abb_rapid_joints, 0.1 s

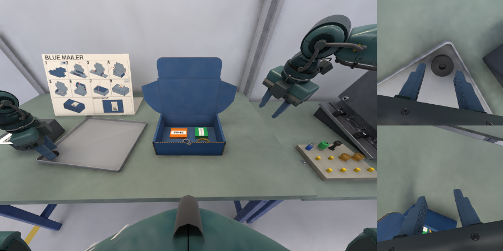R joints 125 58 -110 109 -81 85 -71, 465 -271 172, 25 -1 -97, -84 -50 -21, 43. L joints 118 83 -123 93 -87 85 -43, 401 507 30, 0 1 -100, 79 61 0, 46. Torso joints 251. Base. Head 0 41. Camera 113 0 407, 75 0 -66, 0 -100 0
T_ROB_R: MoveAbsJ [125.0,57.7,-109.7,108.9,-80.8,85.0,-71.1], vmax, fine, tool0;
T_ROB_R: g_MoveTo 43.3;
T_ROB_L: MoveAbsJ [118.3,83.0,-122.9,93.5,-87.4,85.1,-42.9], vmax, fine, tool0;
T_ROB_L: g_MoveTo 46.0;
Set_torso [251.4];
Set_base [0.0,0.0,0.0];
Set_head [-0.1,41.3];

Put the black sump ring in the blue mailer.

T_ROB_L: MoveAbsJ [117.5,82.8,-123.1,93.1,-87.3,84.1,-43.1], vmax, fine, tool0;
Set_base [0.0,-0.2,0.0];
Set_head [-0.2,41.2];
